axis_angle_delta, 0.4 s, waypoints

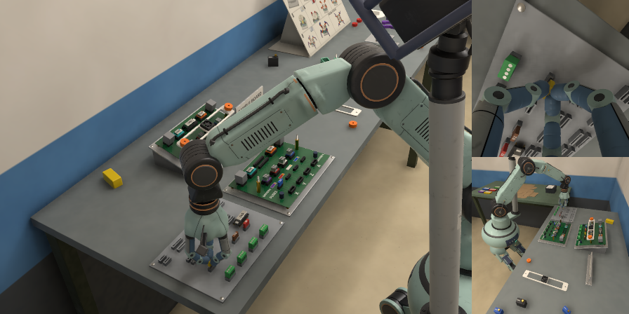R 280 480 31, 0 3 -100, 95 31 1, 1, tips 0 -10 145, 5 6 143, -5 6 143. Base. Camera -335 869 820, 64 -50 -59, -64 -76 -6

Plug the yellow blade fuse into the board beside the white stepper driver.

position: 0.0 0.0 1.0; gripper: 4.3; thumb: 0.0 3.2 -2.5; index: -3.3 -2.3 -3.8; middle: 3.3 -2.3 -3.8
base: 0.0 0.0 0.0
